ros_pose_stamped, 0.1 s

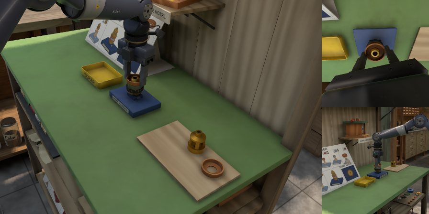R 670 45 954, 0 0 -100, 4 -100 0, 55. Base. Camera 63 -524 1436, 65 49 -58, 64 -77 7
pose: {position: {x: 0.6698, y: 0.0448, z: 0.9541}, orientation: {x: -1.000, y: -0.018, z: 0.002, w: 0.001}}
gripper: {position: 0.0553}
base: {forward: 0.0000, left: 0.0000, turn_left: 0.000}

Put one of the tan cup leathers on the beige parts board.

pose: {position: {x: 0.6700, y: 0.0450, z: 0.9698}, orientation: {x: -1.000, y: -0.018, z: 0.001, w: 0.002}}
gripper: {position: 0.0454}
base: {forward: -0.0001, left: 0.0002, turn_left: 0.000}
